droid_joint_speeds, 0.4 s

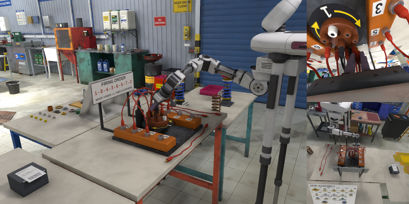R joints -8 109 -96 97 70 -85 99, 662 463 179, 61 12 -79, -16 99 2, 16. Torso joints 620. Base. Camera -292 1429 662, 67 -68 -31, -72 -69 -4

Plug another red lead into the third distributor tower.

[-0.03, -0.03, -0.05, 0.01, -0.04, -0.01, 0.02, 1.00, 0.000, 0.000, 0.000, 0.000]
